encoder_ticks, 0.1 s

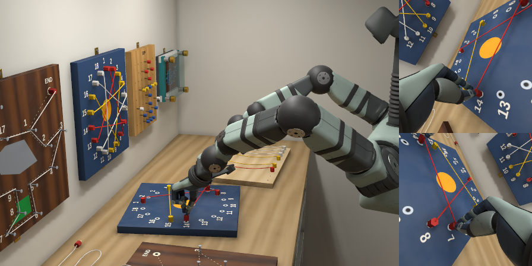R joints 128 -11 30 73 5 -17 -23, 602 87 878, 4 2 -100, 76 65 5, 0, tips 13 33 105, 14 43 106, 5 37 62, -8 34 55. L joints 148 44 15 106 23 -2 -44, 551 316 879, 5 -1 -100, -99 14 -5, 0, tips 13 -33 105, 14 -45 106, 6 -36 62, -8 -34 55. Torso joints 602. Base. Camera -120 1492 1482, 45 -85 -27, -88 -47 -1
3501,1918,2384,2880,2104,1859,1792,0,13,33,105,14,43,106,5,37,62,-8,34,55,3737,2543,2217,3255,2312,2021,1549,0,13,-33,105,14,-45,106,6,-36,62,-8,-34,55,602,0,0,2048

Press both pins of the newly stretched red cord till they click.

3501,1918,2384,2881,2104,1859,1792,0,13,37,104,15,39,105,5,37,60,-8,34,53,3737,2543,2217,3255,2312,2020,1549,0,13,-37,105,14,-39,105,6,-36,60,-8,-34,53,602,0,0,2048
